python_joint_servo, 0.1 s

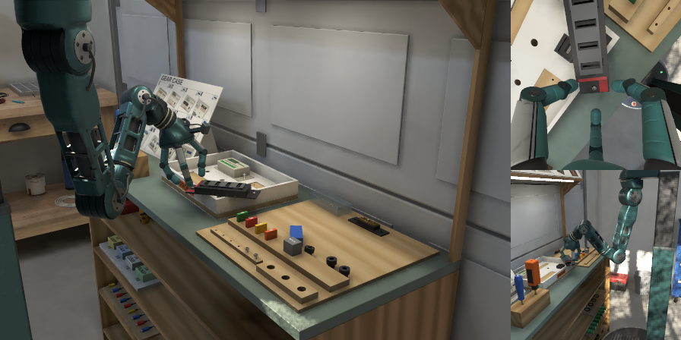R joints -38 7 134 -33 -99 -169, 401 126 936, 17 -19 -97, -98 -9 -16, 59, tips 0 -40 152, 32 18 153, -32 18 152. Torso joints 666. Base. Camera -194 -1018 1389, 55 77 -32, 81 -58 -1
arm.servo_j([-0.658, 0.123, 2.341, -0.577, -1.726, -2.946])
arm.gripper.move(0.059)
arm.move_thumb(0.000, -0.040, 0.152)
arm.move_index(0.032, 0.018, 0.153)
arm.move_middle(-0.032, 0.018, 0.152)
torso.move(0.666)
base.move(0.000, 0.000, 0.000)

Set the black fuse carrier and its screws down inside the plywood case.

arm.servo_j([-0.626, 0.155, 2.342, -0.564, -1.763, -2.959])
arm.gripper.move(0.091)
arm.move_thumb(0.000, -0.056, 0.152)
arm.move_index(0.049, 0.028, 0.153)
arm.move_middle(-0.049, 0.028, 0.152)
base.move(0.000, 0.000, 0.001)
